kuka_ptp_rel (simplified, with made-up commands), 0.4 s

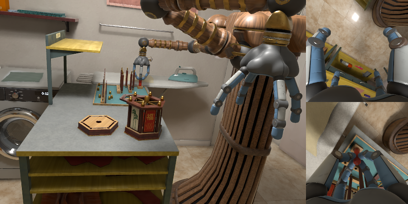R joints 92 82 -92 104 82 -91 -78, 523 -635 96, -1 1 -100, 0 100 1, 17, tips 0 -18 178, 19 0 178, 0 18 178, -18 0 178. L joints 10 110 75 126 -115 -90 -49, 202 653 341, 0 0 -100, 0 -100 0, 195, tips 0 110 179, 110 0 179, 0 -110 179, -110 0 179. Torso joints 328. Base. Camera 511 1218 544, -6 -94 -33, -99 2 10

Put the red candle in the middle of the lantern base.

R: PTP_REL {A1 0.31, A2 3.03, A3 3.72, A4 3.24, A5 4.04, A6 -3.04, A7 2.69}
R: GRIP(2.3)
